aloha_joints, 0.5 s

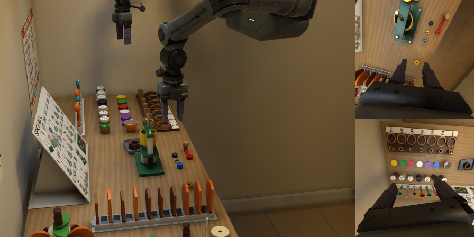R joints -12 121 -13 111 -55 19 117, 361 -534 344, 0 0 -100, 0 100 0, 94. L joints 102 22 -124 111 -59 0 -99, 409 108 230, 0 0 -100, -100 8 0, 42. Torso joints 672. Base. Camera 1014 1463 868, -38 -83 -40, -91 41 1
[1.772, 0.386, -2.157, 1.943, -1.026, -0.004, -1.725, 0.45, -0.214, 2.104, -0.223, 1.930, -0.958, 0.334, 2.034, 1.00, 0.672, 0.000, 0.000, 0.000]

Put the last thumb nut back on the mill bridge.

[1.583, 0.606, -2.193, 1.932, -0.982, -0.198, -1.597, 0.45, -0.222, 2.101, -0.221, 1.929, -0.955, 0.328, 2.035, 1.00, 0.674, 0.000, 0.000, 0.000]
